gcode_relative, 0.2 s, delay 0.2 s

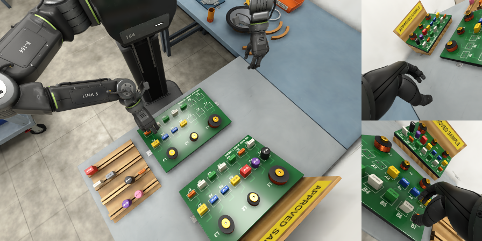R 399 -145 60, -1 0 -100, 99 15 -1, 36, tips 13 15 104, 20 64 105, 5 63 105, -8 34 55, -18 33 50. L 382 327 153, 0 -1 -100, -97 25 0, 39, tips 12 -14 105, 20 -65 106, 5 -65 105, -8 -33 56, -18 -32 50. Base. Camera 658 -136 702, -32 15 -94, 48 88 -2

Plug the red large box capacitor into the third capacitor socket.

T1 G91 G1 X6.5 Y-44.4 Z-0.2
T2 G91 G1 X0.0 Y0.0 Z0.0 A0.0 B0.0 C0.0 S38.8
